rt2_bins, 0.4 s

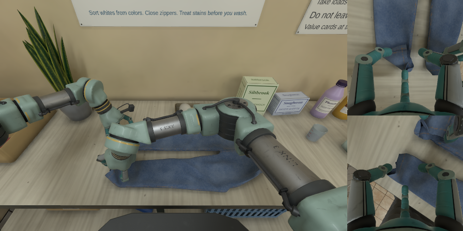R 412 202 932, 22 33 -92, 4 -94 -33, 65, tips 0 -40 146, 35 20 146, -35 20 146. L 547 202 932, -9 -37 -92, -77 -56 30, 66, tips 0 41 146, 35 -20 146, -35 -21 147. Base. Head 0 42. Camera 111 3 1449, 74 0 -67, 0 -100 0

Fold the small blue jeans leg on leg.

0 126 131 132 128 128 128 143 128 128 128 128 128 128 128 128 128 131 132 133 128 128 128 143 128 128 128 128 128 128 128 128 128 128 128 128 128 128
